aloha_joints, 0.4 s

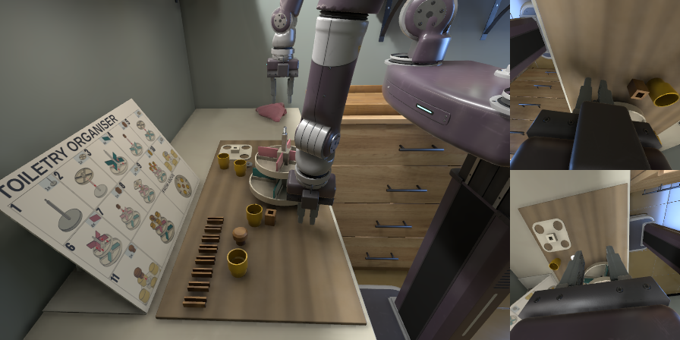R joints 20 38 -2 123 0 21 -110, 389 -307 209, 0 0 -100, -100 0 0, 42. L joints -14 31 64 80 67 10 28, 342 77 42, -3 -17 -99, 99 -17 0, 16. Torso joints 868. Base. Camera 437 529 449, 5 -85 -52, -100 -4 -2
[-0.253, 0.540, 1.112, 1.400, 1.175, 0.183, 0.488, 0.17, 0.346, 0.665, -0.035, 2.149, 0.005, 0.364, -1.923, 0.44, 0.868, 0.000, 0.000, 0.000]

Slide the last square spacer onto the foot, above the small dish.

[-0.289, 0.800, 0.428, 1.765, 0.486, 0.219, 0.692, 0.46, 0.347, 0.664, -0.035, 2.150, 0.005, 0.363, -1.923, 0.44, 0.868, 0.000, 0.000, 0.000]
